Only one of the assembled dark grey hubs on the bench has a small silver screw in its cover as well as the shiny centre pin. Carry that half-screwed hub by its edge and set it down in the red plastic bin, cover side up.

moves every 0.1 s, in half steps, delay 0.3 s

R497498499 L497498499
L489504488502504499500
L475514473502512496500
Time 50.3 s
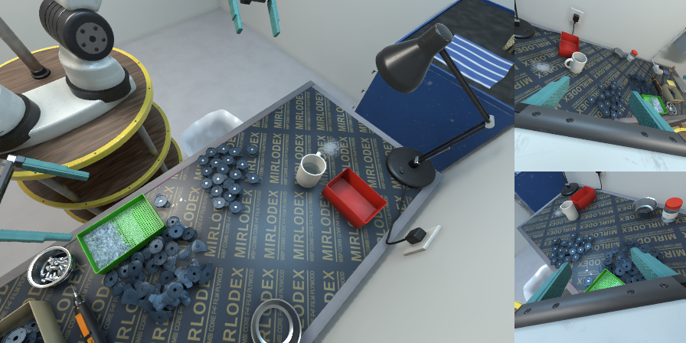C560 R420609289578562510506508400110e333495321 L507593415522551417412474461110e427507441

R498500501 L462524453503520494500
L452532435505526493500
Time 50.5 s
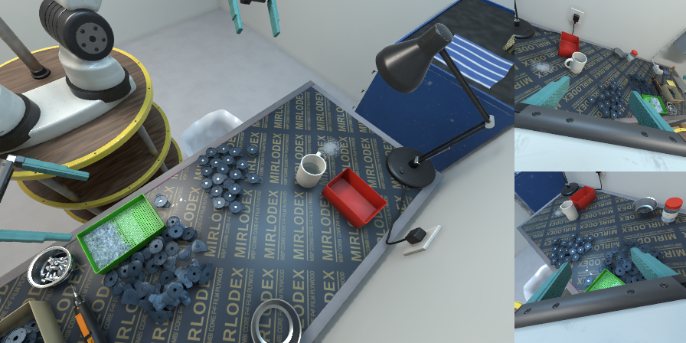C560 R420609289578562510506508400110e333495321 L506593414521551417411475461110e427507441

L444536426507530492500
L440540424508532491500
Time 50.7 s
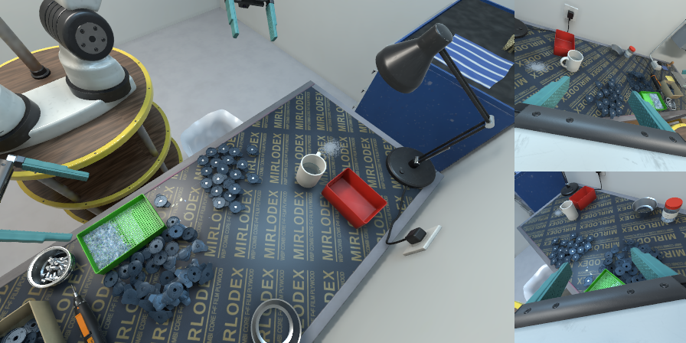C560 R420609289578562510506508400110e333495321 L502596409517552416408477468110e427506440

L438540423508532491500
L438540423507532492500
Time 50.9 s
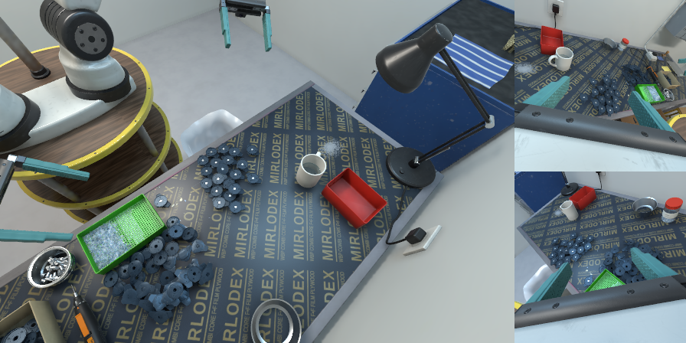C560 R420609289578562510506508400110e333495321 L498599403511553416405480475110e428506439

L438542423507534492500e513502490
L439542422508534493500e517504490
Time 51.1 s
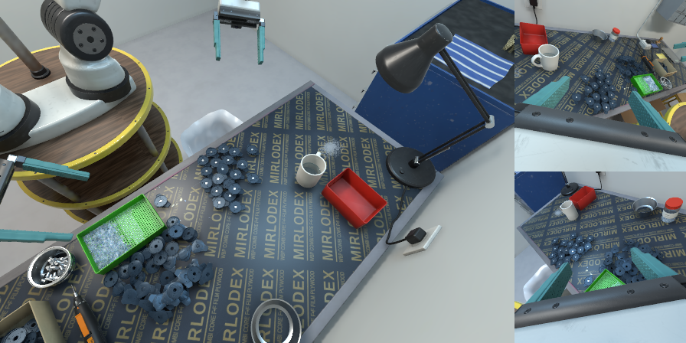C560 R420609289578562510506508400110e333495321 L490605392501556417402485489110e429505436

L440542424509532492500e520504486
L440542424508532491500
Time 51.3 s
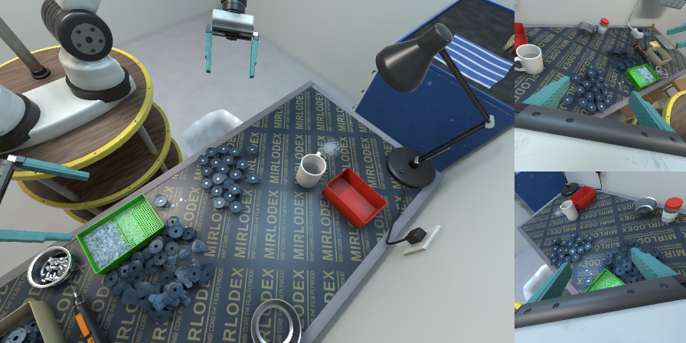C560 R420609289578562510506508400110e333495321 L484610383492558419401488501110e430505435

L439542425506532490500
L440542426507534492460
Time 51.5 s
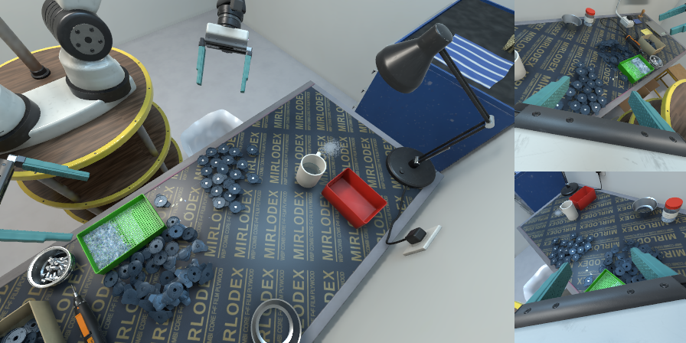C560 R420609289578562510506508400110e333495321 L478615375484561422401490513110e432506433

L442544427508532491460
L442544427508532491460
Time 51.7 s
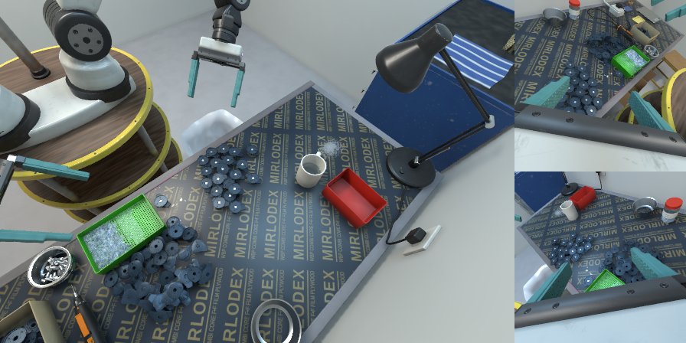C560 R420609289578562510506508400110e333495321 L471620366477563426403494525110e435507431

L442546427508532491500
L442548427507532492500
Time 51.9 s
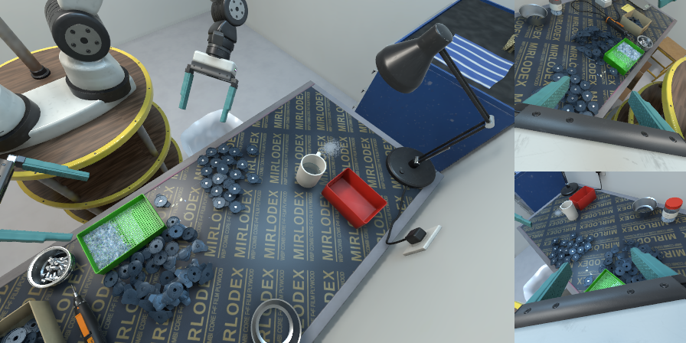C560 R420609289578562510506508400110e333495321 L465625358470566431407496537110e439508429

L445548428506532490467
L447550431507532489500e556534445
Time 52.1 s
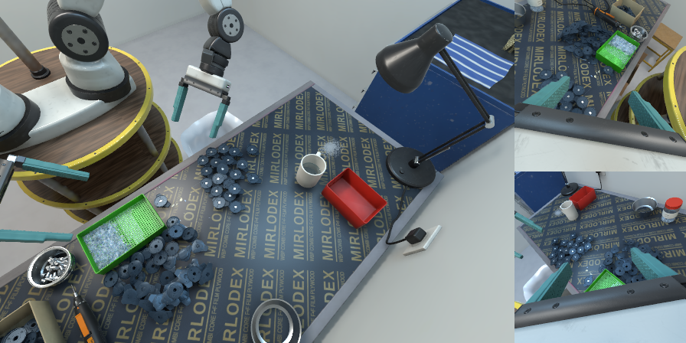C560 R420609289578562510506508400110e333495321 L459630350464569438412497548093e444511425

L448554433508530491500
L448556433507526492500
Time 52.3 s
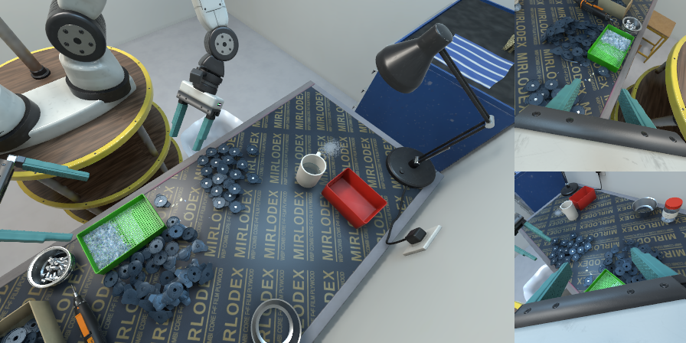C560 R420609289578562510506508400110e333495321 L453635342459572444419499558070e450514420

L453558437503518494500
L460558447502510496500
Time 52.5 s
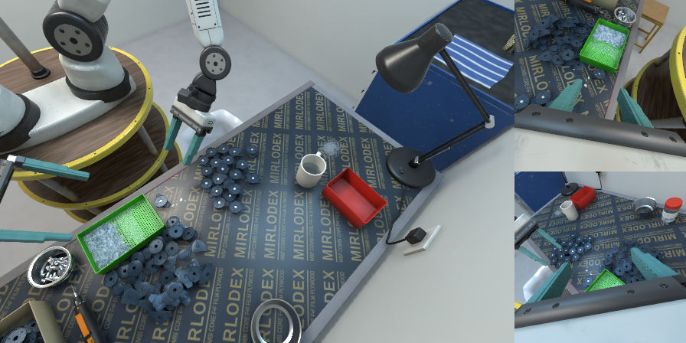C560 R420609289578562510506508400110e332495321 L448641334455575451426500568060e457518413

L470550460
L480540472
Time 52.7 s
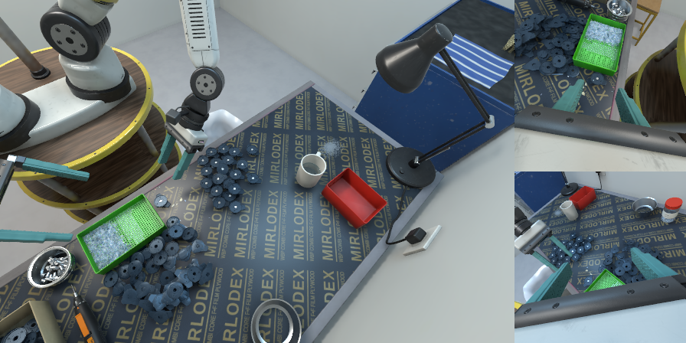C560 R420609289578562510506508400110e332495321 L443648327453577456432500573060e462523405

L489524485
L494508494
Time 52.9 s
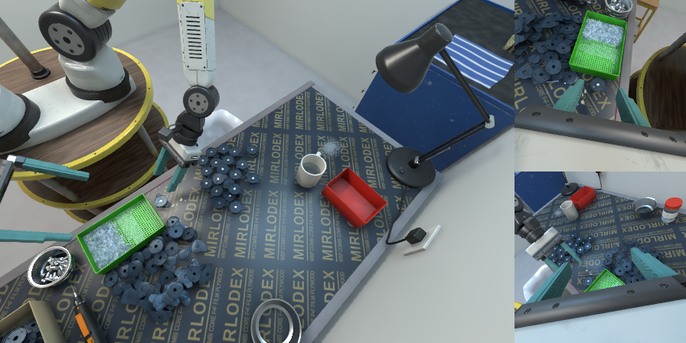C560 R420609289578562510506508400110e332495321 L439654322453577458433500574060e466528400

L497500499
hold
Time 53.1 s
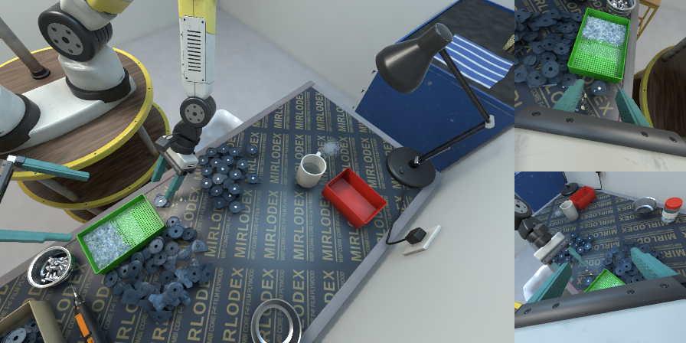C560 R420609289578562510506508400110e332495321 L438657320453577457433500574060e468531397

hold
hold
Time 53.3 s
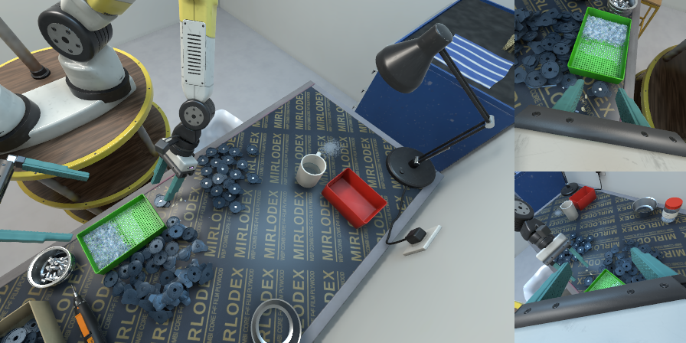C560 R420609289578562510506508400110e332495321 L438657320453577457433500574060e468531397

hold
L499498503
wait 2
L496500500
L486518496
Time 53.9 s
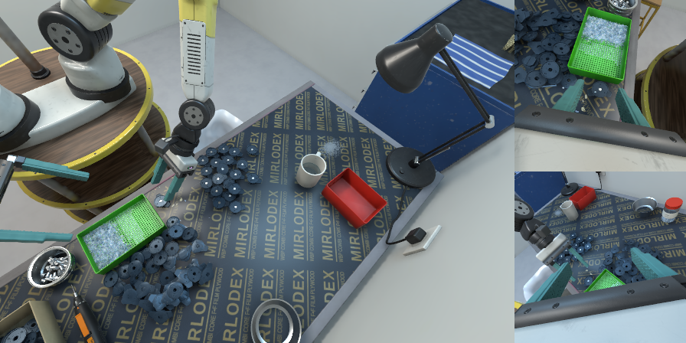C560 R420609289578562510506508400110e332495321 L438657320453577457433500574060e468531397

L478540490
L476550486500502500500
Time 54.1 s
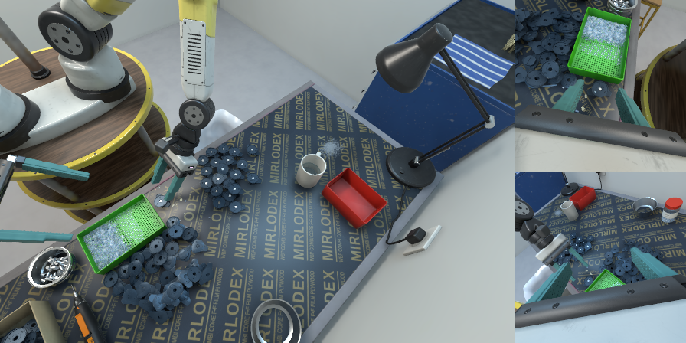C560 R420609289578562510506508400110e332495321 L438657320453577457433500574060e468531397

L479548487
L483536491
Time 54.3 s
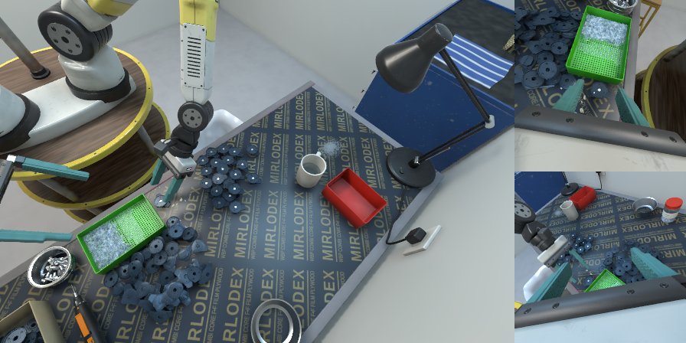C560 R420609289578562510506508400110e332495321 L436662319453577457433500574060e471535396

L488524495
L495512499
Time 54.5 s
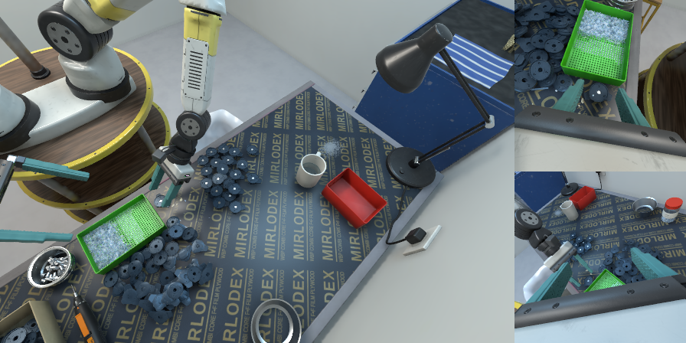C560 R420609289578562510506508400110e332495321 L433667317452577458434500575060e474540393

hold
hold
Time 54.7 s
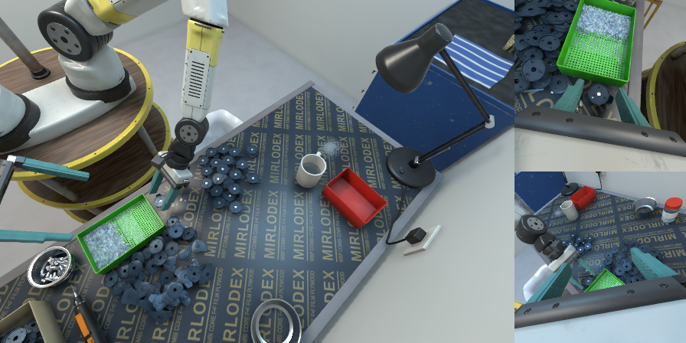C560 R420609289578562510506508400110e332495321 L432670316452577458434500575060e475543392

L498498501500500500460
L498498501500500500460
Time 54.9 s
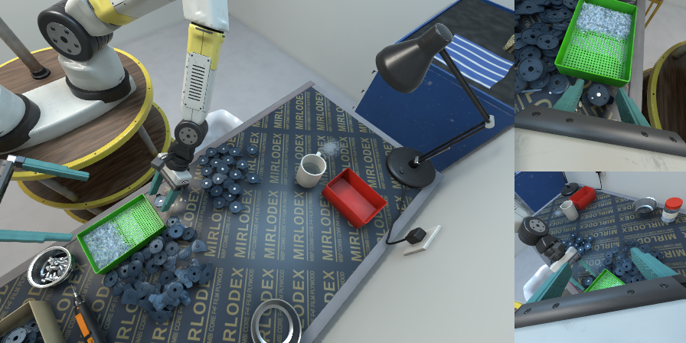C560 R420609289578562510506508400110e332495321 L432671316452577458433500575060e476544391

L498498501500500500460
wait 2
L498498501500500500460
